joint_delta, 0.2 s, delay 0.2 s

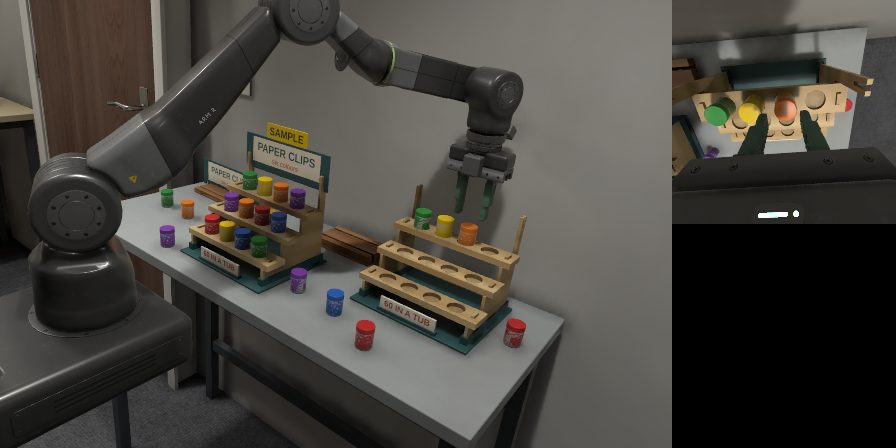R joints 26 55 44 0 81 -27, 642 -351 1023, 1 0 -100, 3 -100 0, 40. Torso joints 486. Base. Camera -256 -732 1358, 73 57 -38, 64 -76 9

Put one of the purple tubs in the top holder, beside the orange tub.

R473410658497436407500
